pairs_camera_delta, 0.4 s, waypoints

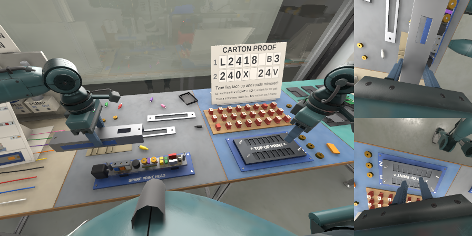R 378 59 454, 0 71 70, -84 38 -39, 31. L -249 57 449, 0 71 70, 15 70 -70, 49. Base. Head -8 45. Camera 1302, 0 -71 -71

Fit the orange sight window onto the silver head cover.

R: position x=+155 y=+10 z=+37 rotation rx=+0.0 ry=+17.2 rz=+16.4 grip=+3 | L: position x=+0 y=+0 z=+0 grip=-10 | base forward=+0 left=+0 turn_left=+0.0
